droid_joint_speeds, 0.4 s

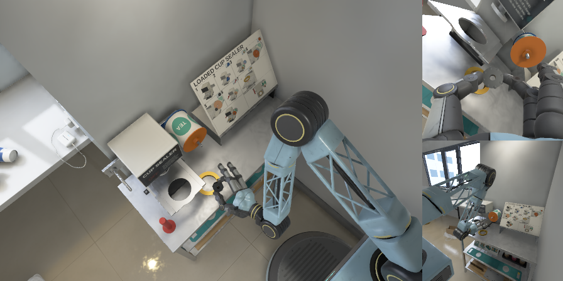R joints 3 63 23 138 5 -91 28, 653 179 138, 94 16 -31, 33 -70 63, 34, tips 0 -30 174, 30 99 175, 0 28 177, -30 100 175. Torso joints 635. Base. Camera 361 377 1281, 38 -25 -89, -65 -75 -7

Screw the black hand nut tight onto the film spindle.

[-0.04, -0.06, -0.44, -0.07, -0.63, -0.08, -0.26, 0.87, 0.000, 0.000, 0.000, 0.000, 0.000, 0.000, 0.000, 0.000, 0.000, 0.000, 0.000, 0.000, 0.000, 0.000, 0.000, 0.000]
